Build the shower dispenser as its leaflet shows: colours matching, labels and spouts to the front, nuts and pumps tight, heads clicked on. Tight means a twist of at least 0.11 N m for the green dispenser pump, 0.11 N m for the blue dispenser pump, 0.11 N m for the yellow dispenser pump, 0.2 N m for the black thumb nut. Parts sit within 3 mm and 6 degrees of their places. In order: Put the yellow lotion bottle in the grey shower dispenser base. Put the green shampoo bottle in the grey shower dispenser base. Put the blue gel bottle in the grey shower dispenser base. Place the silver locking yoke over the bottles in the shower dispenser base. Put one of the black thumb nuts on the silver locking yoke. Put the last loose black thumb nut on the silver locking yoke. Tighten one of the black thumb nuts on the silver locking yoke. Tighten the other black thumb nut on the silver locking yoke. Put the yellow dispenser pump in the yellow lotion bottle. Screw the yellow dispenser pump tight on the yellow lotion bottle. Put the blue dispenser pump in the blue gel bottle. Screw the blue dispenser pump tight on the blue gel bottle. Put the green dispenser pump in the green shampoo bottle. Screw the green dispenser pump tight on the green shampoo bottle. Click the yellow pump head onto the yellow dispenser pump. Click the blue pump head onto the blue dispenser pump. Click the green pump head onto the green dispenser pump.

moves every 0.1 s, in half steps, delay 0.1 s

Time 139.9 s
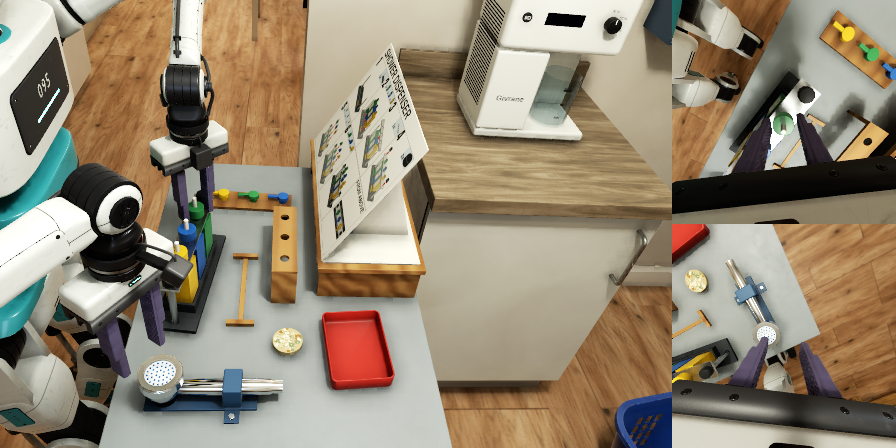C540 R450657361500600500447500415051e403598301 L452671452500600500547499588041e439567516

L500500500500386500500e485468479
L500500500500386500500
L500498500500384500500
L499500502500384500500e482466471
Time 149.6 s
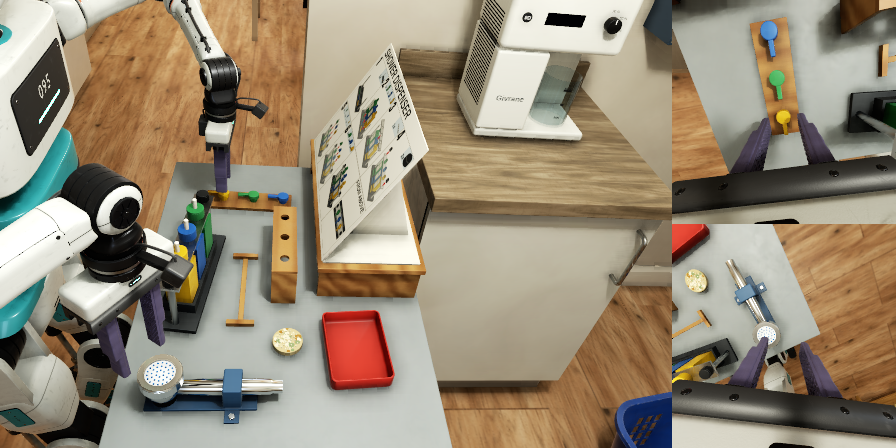C540 R450657360500600500447500415051e403598301 L457690501500600500501500400044e417597560

hold
hold
L500520500
L500540500
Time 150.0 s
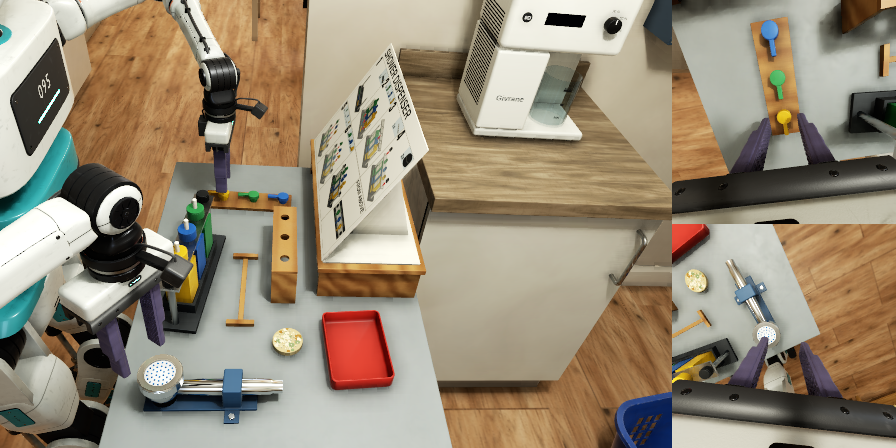C540 R449657360500600500447500415051e403598301 L457692501500600500501500400044e418598560

L502542501
L501532498500500500470
L500518500
hold
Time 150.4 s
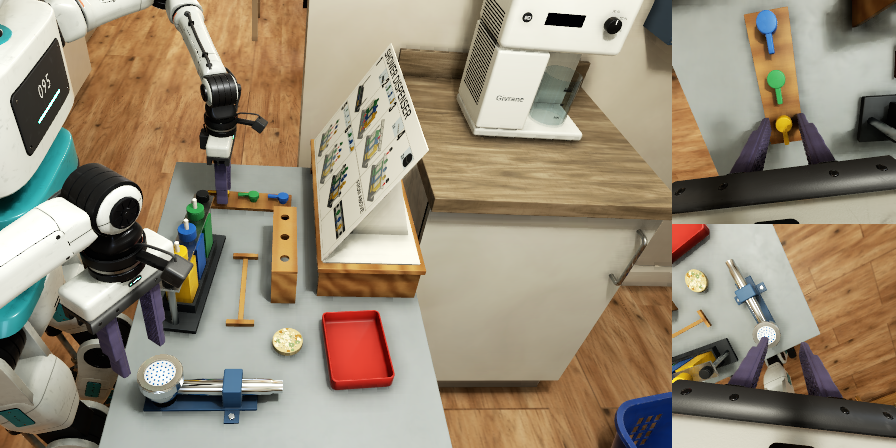C540 R450657360500600500447500415051e403598301 L457699501500600500501500400044e420601559

L500500500
hold
hold
L500494500
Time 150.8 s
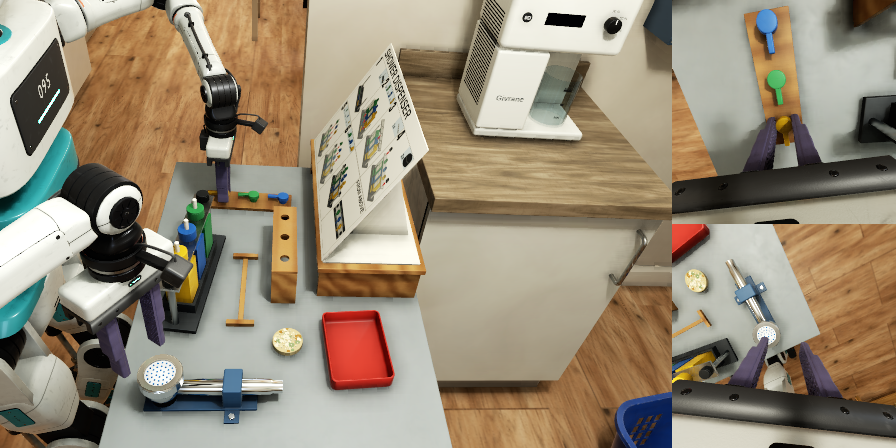C540 R450657360500600500447500415051e403598301 L457699501500600500501500400024e420601559

L499466497
L500434494e489466506
L499414482500502500500e494458500
L494410467e504458491
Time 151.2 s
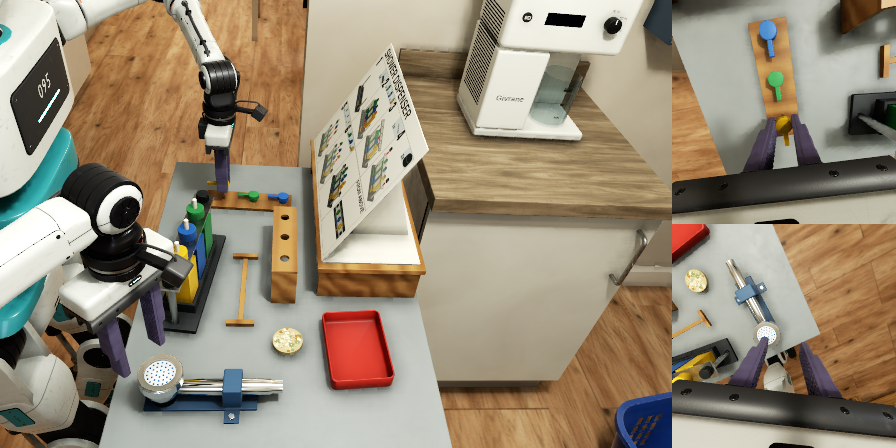C540 R449657360500600500447500415051e403598301 L457686499501600500500500400024e418595559

L493416449e521460476
L494424432500502500500e533458464
L491432414500504500500
L488440400499504502500
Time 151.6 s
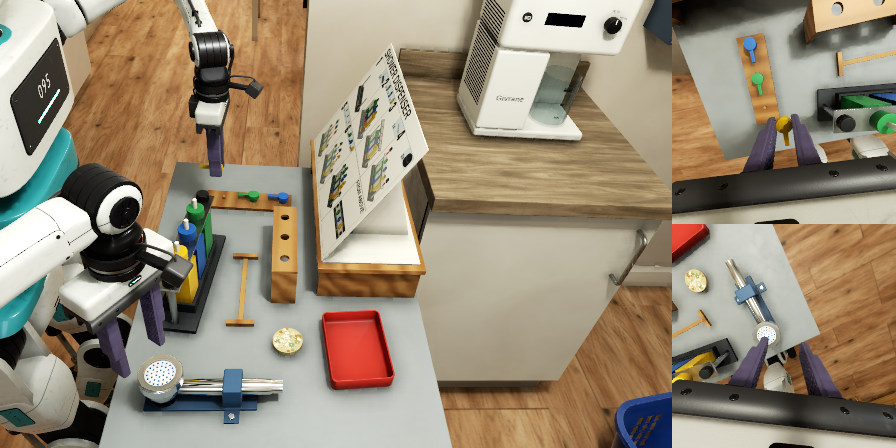C540 R449657360500600500447500415051e404598301 L455668485501600500499500400024e425586551

L488450389499504502500
L488458384e557462407
L489462382498504499500e548462401
L489466382498504499500e541472398
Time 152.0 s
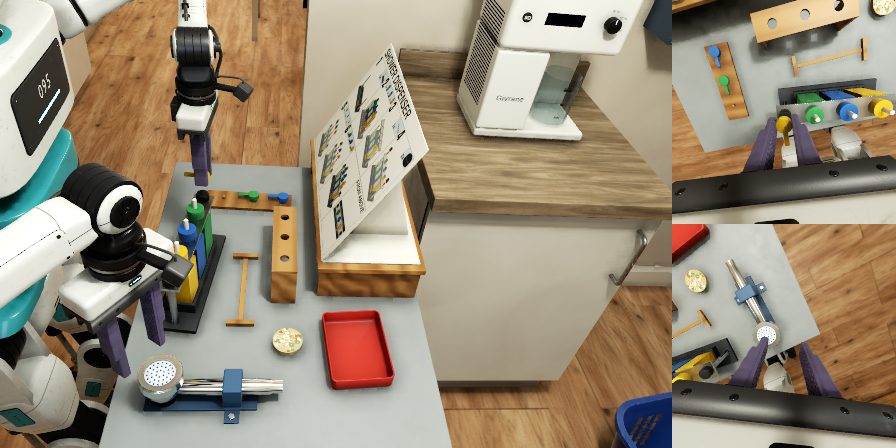C540 R450657360500600500447500415051e404598302 L453658459500600501496501400024e437577531

L487472382e536480394
L488476380497502501500e527484394
L488484384498504499500e519490393
L488496395e512500403
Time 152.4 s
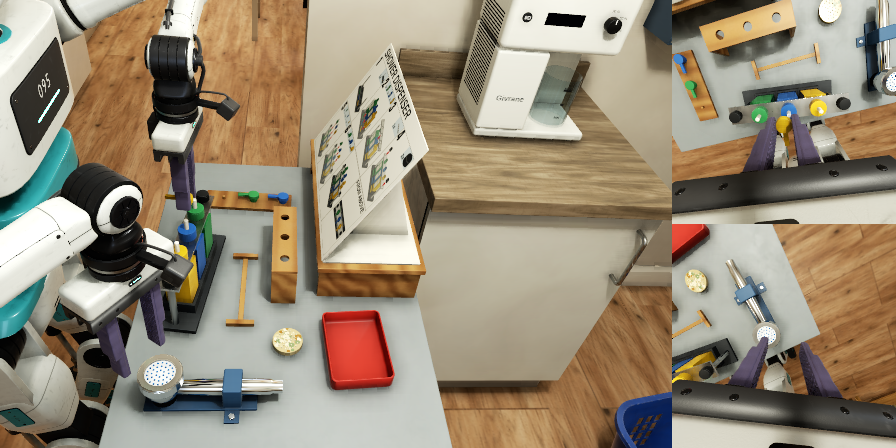C540 R450657360500600500447500415051e404598302 L450653433500600501494501400024e444573506

L493516428e509508432
L498532462e507514464
L502524486
hold
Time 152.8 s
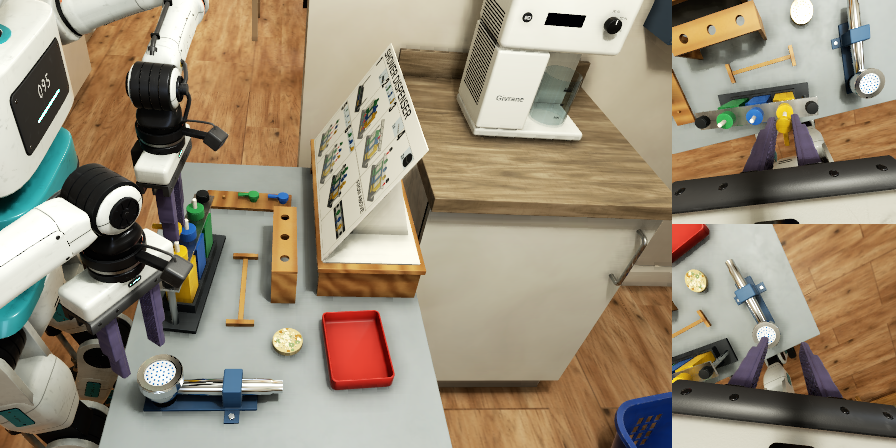C540 R450657360500600500447500415051e403598301 L449657422500600501493501400024e446576495

hold
L499500502
L499502502499502502500
L502506501499506502500
L502510501500508500500
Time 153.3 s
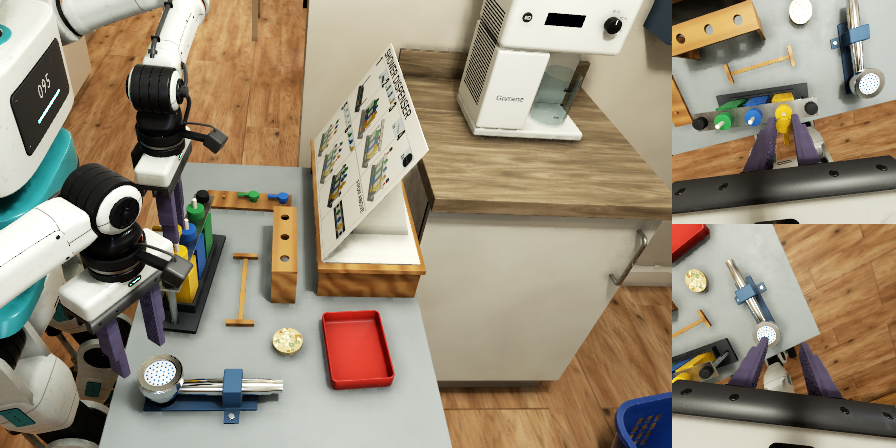C540 R450657360500600500447500415051e403598301 L449658422500600500492500400024e446576496

L502512501
L500512500
L500510500
L500510500
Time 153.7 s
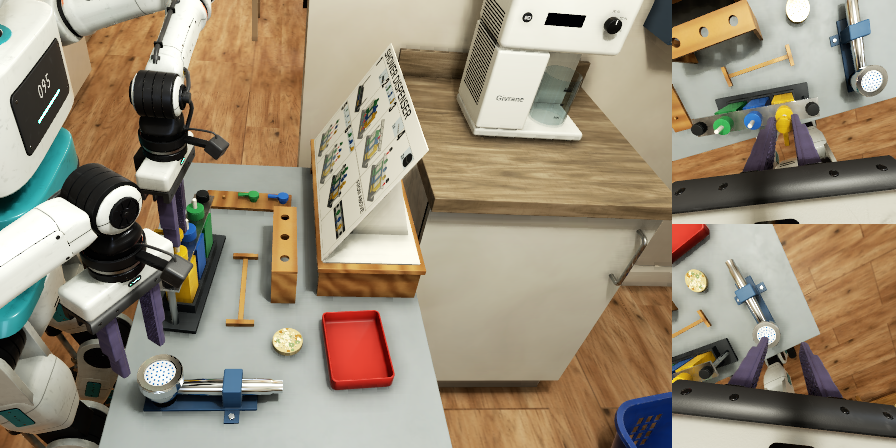C540 R450657360500600500447500415051e403598301 L449660422500600500489500401024e447578495

L500510500
L500512500
L500514500
L500516500
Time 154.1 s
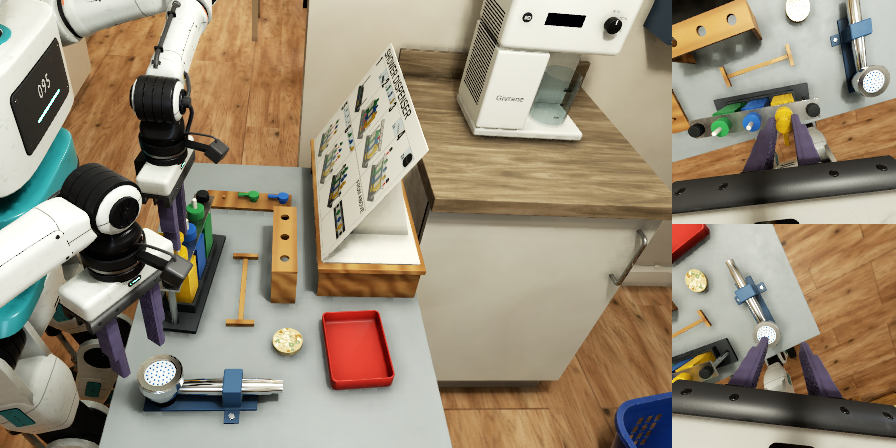C540 R449657360500600500447500415051e403598301 L449662422500600500489500401024e447579495

L500518500
L500518500
hold
hold
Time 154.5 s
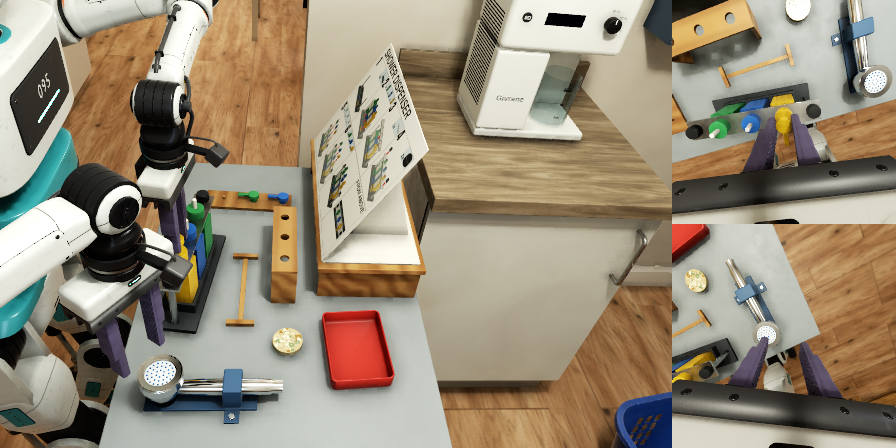C540 R449657361501600500447500415051e403598301 L449663422500600500489500401024e447579495

L499508502
L499502502
L500498500
L500496500
L500494500
hold
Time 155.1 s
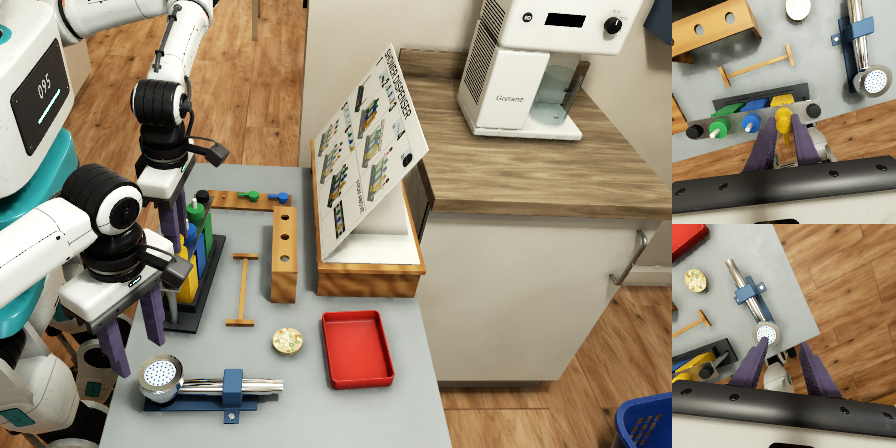C540 R450657360500600500447500415051e403598301 L449663422500600500489500401024e447579495

hold
L500496500500500500514
L500496500500500500512
hold
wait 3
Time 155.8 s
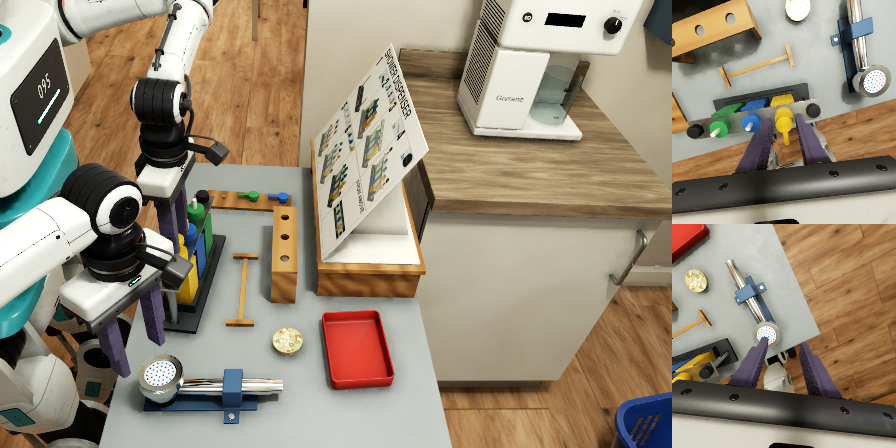C540 R450657360500600500447500415051e403598301 L449662422500600500489500401036e447579495

L501486503
L502462505e493480512
L511458524e490476528
L528476553e493488553
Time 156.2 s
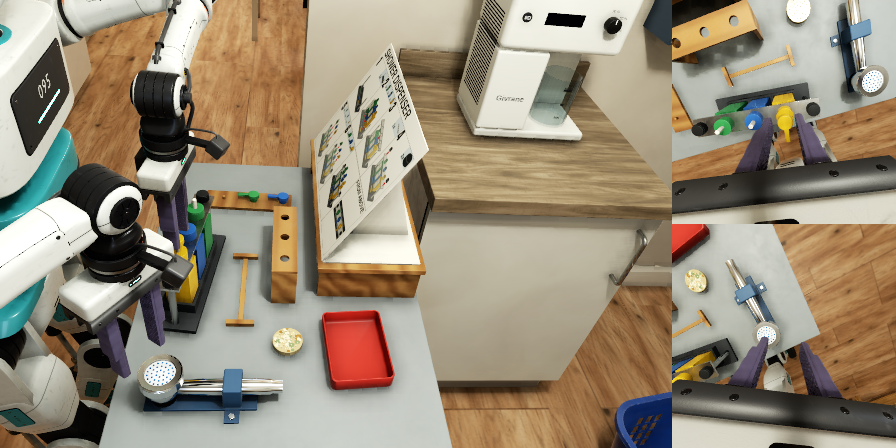C540 R450657360500600500447500415051e403598301 L450657423500600500489500401036e446576498

L543498579499498502508e495504574
L552518593499496502500e494516586
L553530600500496500500e490522585
L555536601501494498500e487528583
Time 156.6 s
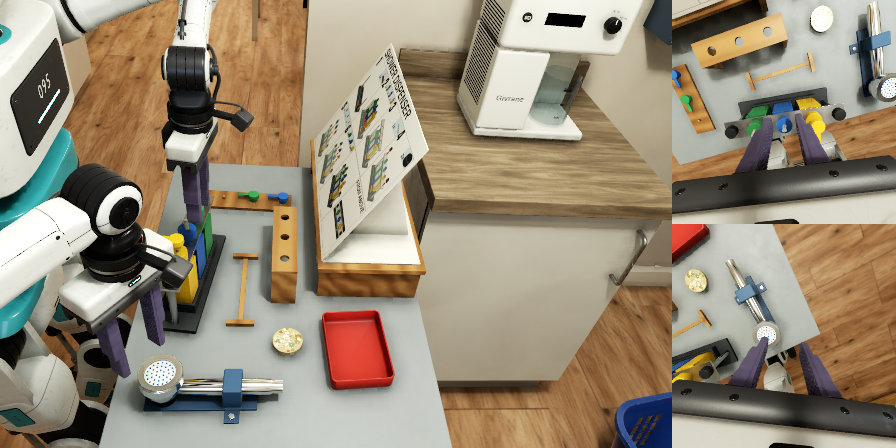C540 R450657360500600500447500415051e403598301 L460658441500600499491499400044e444578517

L555540601503494499500e484528576
L553540600502494501500e480528568
L553540600502492501500e478528562
L554542599501492498500e479530554
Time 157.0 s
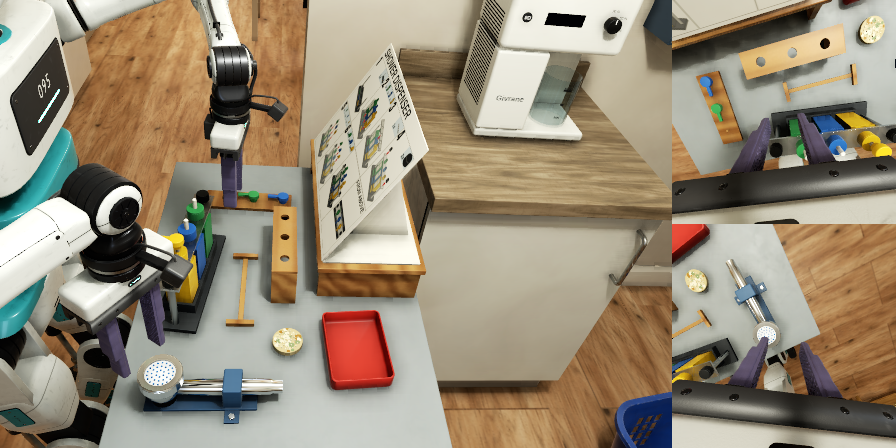C540 R449657360500600500447500415051e403598301 L471666464499600499496499400044e439585533

L554544599501494498500e480530548
L554546599500494500500e480528542
L552550598
L550556593501496498500
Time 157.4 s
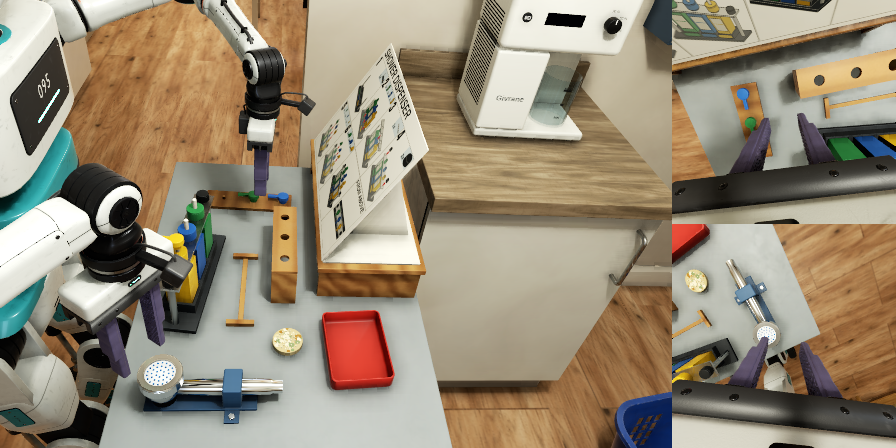C540 R450657360501600500447500415051e403598301 L483677486499600499501499400044e435592542

L542558576
L528554551503498499500
L515540526
L507518509
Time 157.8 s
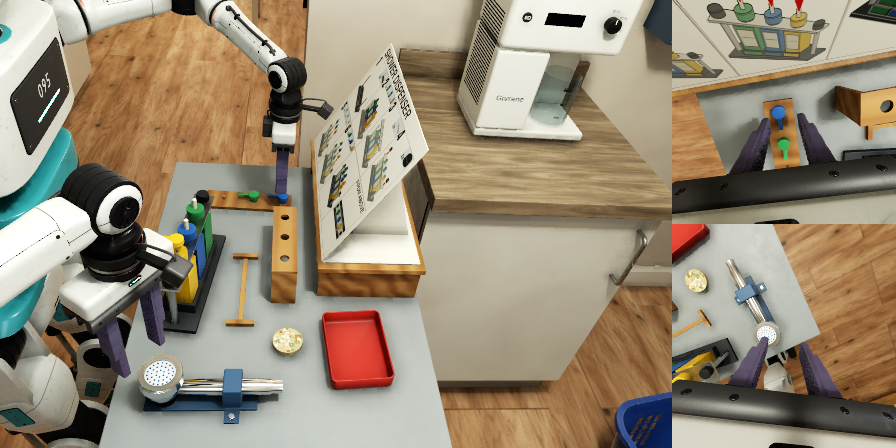C540 R450657360500600500447500415051e403598301 L491689501499600500503500400044e434599545

hold
hold
hold
hold
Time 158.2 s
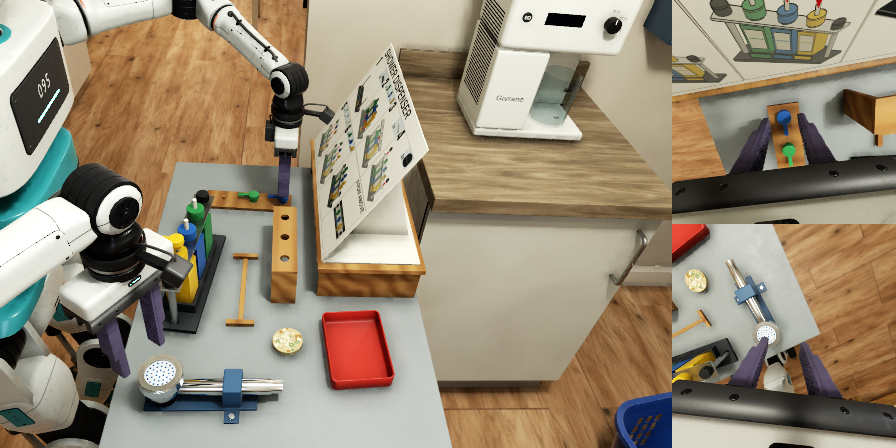C540 R450657360500600500447500415051e403598301 L491690502500600500502500400044e434600545

L500518500498502499500e500504500
L498538499498504499500e503514497
L498542499e508516492
L500534500500500500470
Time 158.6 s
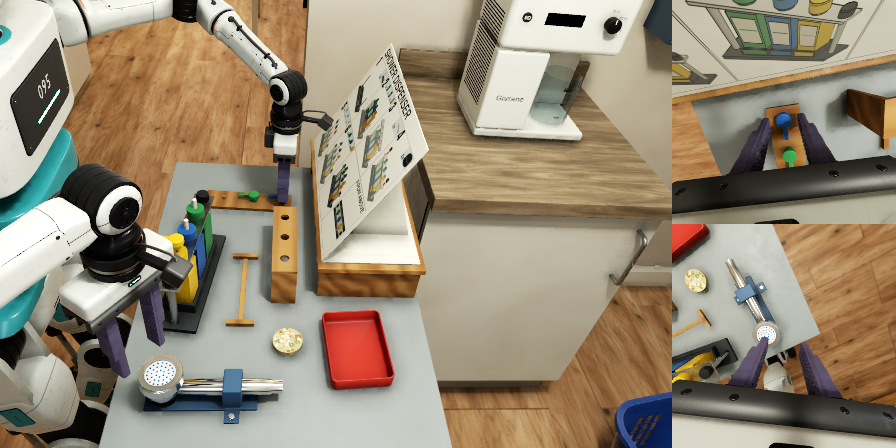C540 R450657360500600500447500415051e403598301 L491696502500600500501500400044e435602544

L500518500
hold
hold
hold
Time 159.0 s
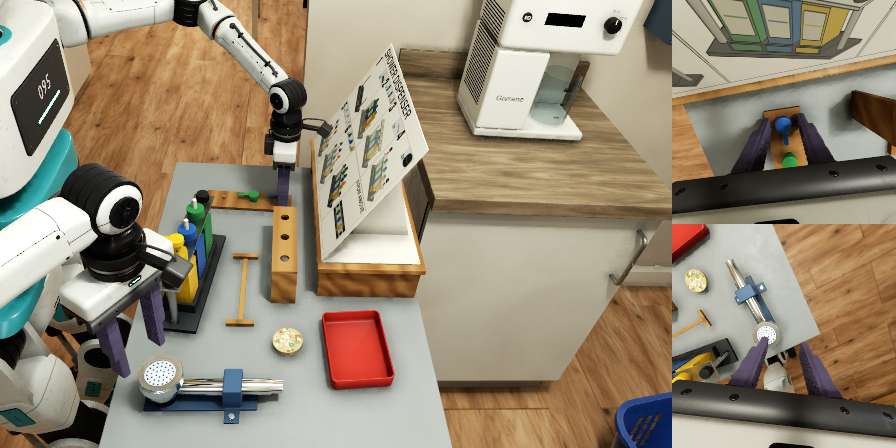C540 R450657360500600500447500415051e403598301 L491699502500600500501500400025e435603543

hold
L500496500
L498470499
L493440491
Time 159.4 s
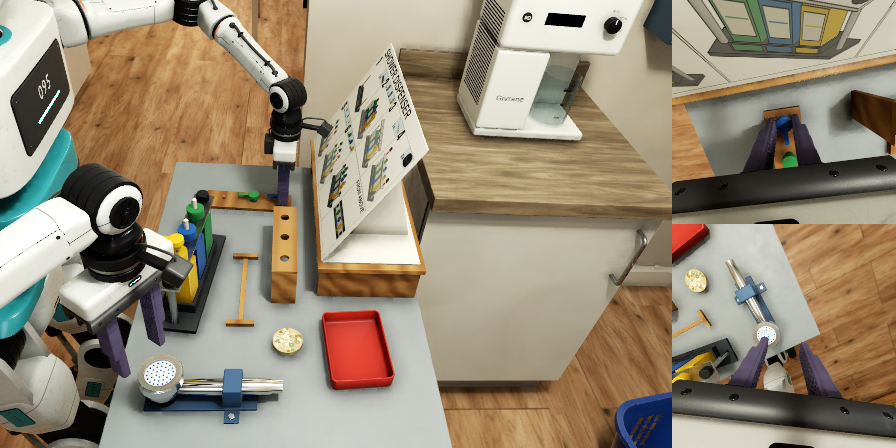C540 R450657360500600500447500415051e403598301 L491694502500600499501499400024e435602544

L479424467500502500500
L464424446
L454434429502502501500e504456486
L447444419501504503500e510458476
